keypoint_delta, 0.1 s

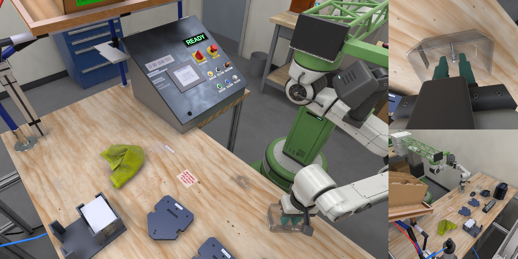R 316 737 336, 0 100 0, 100 0 0, 24. Camera 1701, 1 70 72, 100 -1 0

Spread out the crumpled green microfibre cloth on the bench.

R500500500
